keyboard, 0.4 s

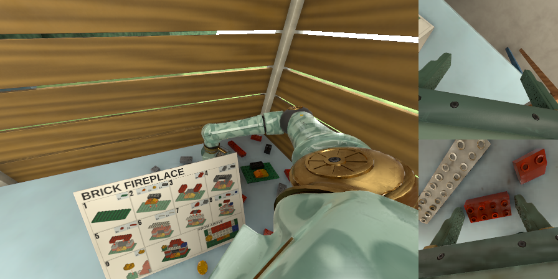R 10 548 443, -1 100 0, -33 0 -94, 79. L -382 298 -132, 0 100 0, -66 0 -75, 110. Base. Head -48 40. Camera 1308, 0 64 77, 100 0 0

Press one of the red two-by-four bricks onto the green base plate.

R> f1 s1 e1 x40
